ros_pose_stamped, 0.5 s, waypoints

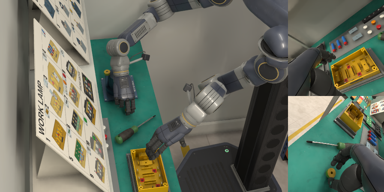R 471 -78 810, 0 0 -100, 3 100 0, 26, tips 14 26 124, 24 67 125, 6 67 124, -10 43 56, -22 42 51. L 426 247 939, 0 0 -100, -100 0 0, 96, tips 15 12 123, 21 -106 124, 4 -106 125, -13 -107 122, -28 -104 102. Base. Camera 794 1168 2146, -21 -68 -70, -96 27 3
right_pose: {position: {x: 0.4707, y: -0.0779, z: 0.8096}, orientation: {x: -0.017, y: -1.000, z: 0.001, w: 0.000}}
right_gripper: {position: 0.0262}
right_thumb: {thumb_x: 0.0144, thumb_y: 0.0259, thumb_z: 0.1239}
right_index: {index_x: 0.0241, index_y: 0.0672, index_z: 0.1255}
right_middle: {middle_x: 0.0059, middle_y: 0.0671, middle_z: 0.1245}
right_ring: {ring_x: -0.0103, ring_y: 0.0425, ring_z: 0.0559}
right_little: {little_x: -0.0218, little_y: 0.0420, little_z: 0.0508}
left_pose: {position: {x: 0.4257, y: 0.2472, z: 0.9390}, orientation: {x: 0.707, y: -0.707, z: 0.000, w: 0.001}}
left_gripper: {position: 0.0960}
left_thumb: {thumb_x: 0.0151, thumb_y: 0.0120, thumb_z: 0.1231}
left_index: {index_x: 0.0211, index_y: -0.1057, index_z: 0.1242}
left_middle: {middle_x: 0.0040, middle_y: -0.1062, middle_z: 0.1253}
left_ring: {ring_x: -0.0125, ring_y: -0.1069, ring_z: 0.1215}
left_little: {little_x: -0.0281, little_y: -0.1044, little_z: 0.1022}
base: {forward: 0.0000, left: 0.0000, turn_left: 0.000}

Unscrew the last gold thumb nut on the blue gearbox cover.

right_pose: {position: {x: 0.4768, y: -0.0959, z: 0.8528}, orientation: {x: -0.195, y: -0.981, z: 0.001, w: 0.002}}
right_gripper: {position: 0.0296}
right_thumb: {thumb_x: 0.0144, thumb_y: 0.0243, thumb_z: 0.1239}
right_index: {index_x: 0.0240, index_y: 0.0687, index_z: 0.1254}
right_middle: {middle_x: 0.0059, middle_y: 0.0691, middle_z: 0.1250}
right_ring: {ring_x: -0.0100, ring_y: 0.0401, ring_z: 0.0633}
right_little: {little_x: -0.0209, little_y: 0.0391, little_z: 0.0589}
left_pose: {position: {x: 0.4256, y: 0.2471, z: 0.9391}, orientation: {x: 0.707, y: -0.707, z: 0.001, w: 0.001}}
base: {forward: 0.0001, left: 0.0000, turn_left: 0.000}
